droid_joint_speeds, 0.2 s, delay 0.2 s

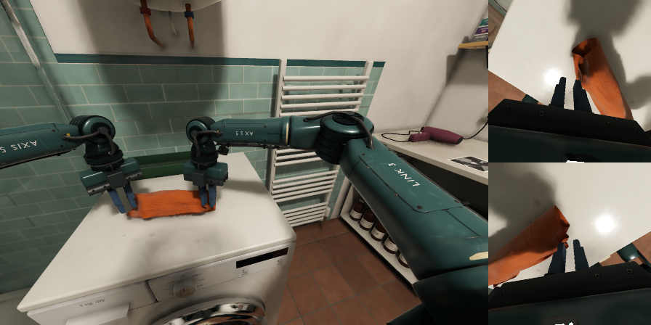R joints 105 17 -101 78 -69 87 -88, 496 -42 59, -8 5 -100, -54 -84 1, 16. L joints 108 30 -106 75 -68 90 -108, 532 171 72, -9 -4 -100, 50 -87 -1, 16. Torso joints 280. Base. Camera 116 -28 386, 84 -27 -47, -31 -95 0

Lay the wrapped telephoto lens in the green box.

[0.16, 0.32, 0.08, 0.15, 0.07, 0.21, -0.12, 0.86, 0.07, -0.31, -0.04, -0.31, 0.10, 0.14, 0.90, 0.45, 0.000, 0.000, 0.000, 0.00]
